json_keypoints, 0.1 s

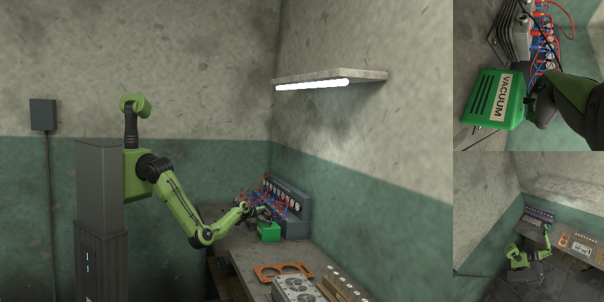R 604 -450 890, 43 -73 -54, 90 41 16, 0, tips 12 39 105, 18 60 109, 6 45 63, -10 43 55. Base. Camera -730 -1160 1513, 78 61 -16, 62 -78 5
{"arm": {"points": [552.4, -362.5, 954.7, 594.9, -453.7, 888.6, 612.8, -445.5, 891.8], "thumb": [11.5, 38.6, 104.8], "index": [17.9, 60.4, 108.8], "middle": [6.3, 44.6, 62.8], "ring": [-10.2, 42.9, 55.5]}, "base": [0.0, 0.0, 0.000]}

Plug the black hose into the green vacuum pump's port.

{"arm": {"points": [553.6, -366.8, 942.6, 595.0, -457.8, 875.5, 613.0, -449.6, 878.5], "thumb": [21.8, 62.9, 85.7], "index": [25.1, 32.3, 87.4], "middle": [6.3, 44.6, 62.7], "ring": [-10.1, 42.4, 55.7]}, "base": [0.1, 0.0, 0.000]}
